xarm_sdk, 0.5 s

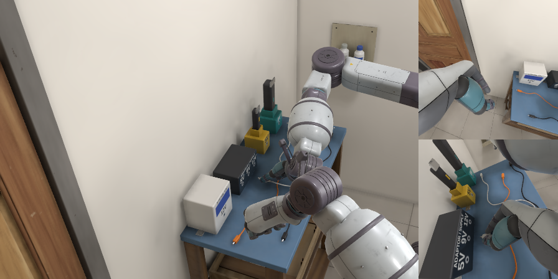R 721 -32 35, 78 0 -62, -32 -85 -41, 0, tips 22 45 153, 24 73 155, 9 56 78. L 617 422 295, 2 -42 -91, -91 -38 16, 10, tips 22 -37 153, 23 -79 155, 8 -55 93. Base. Camera 425 1249 1233, 29 -74 -61, -95 -29 -10
right.set_servo_cartesian([721.2, -32.4, 35.1, -146.8, -42.1, -44.5])
right.set_gripper_position(0)
right.move_thumb(21.9, 45.1, 153.0)
right.move_index(24.0, 72.5, 154.8)
right.move_middle(8.7, 55.9, 78.3)
left.set_servo_cartesian([617.0, 422.4, 294.5, 170.1, -22.9, -63.5])
left.set_gripper_position(71)
left.move_thumb(21.6, -36.6, 153.1)
left.move_index(23.2, -79.4, 154.7)
left.move_middle(8.5, -54.6, 92.7)
base.move(0.0, 0.0, 0.0)

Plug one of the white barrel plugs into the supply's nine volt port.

right.set_servo_cartesian([733.4, -34.2, 32.2, -147.1, -41.9, -44.2])
right.move_thumb(24.6, 59.2, 148.5)
right.move_index(26.1, 59.4, 149.9)
right.move_middle(8.7, 55.7, 78.3)
left.set_servo_cartesian([616.8, 422.4, 294.5, 170.1, -22.9, -63.5])
left.move_thumb(21.9, -36.8, 153.5)
left.move_index(23.5, -79.5, 154.9)
left.move_middle(8.4, -54.5, 92.7)
base.move(0.1, -0.1, 0.0)
